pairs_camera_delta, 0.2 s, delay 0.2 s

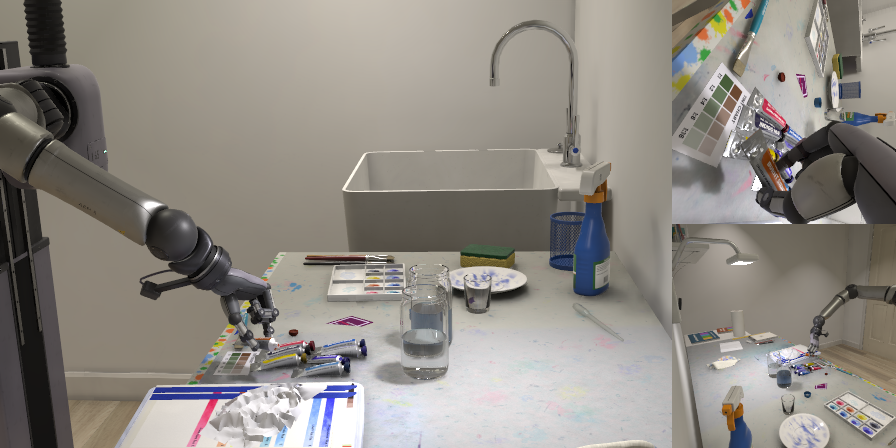R -106 164 1243, 39 92 -8, 58 -17 80, 10, tips 12 23 104, 13 54 105, 6 36 56, -8 35 50. Camera 1265, -4 -97 -24

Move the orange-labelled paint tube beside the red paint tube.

position x=+29 y=-18 z=+36 rotation rx=-5.7 ry=+28.1 rz=+4.0 grip=-10 thumb thumb_x=+1 thumb_y=+6 thumb_z=-1 index index_x=+1 index_y=-5 index_z=-1 middle middle_x=+0 middle_y=+1 middle_z=+0 ring ring_x=+0 ring_y=+0 ring_z=+0
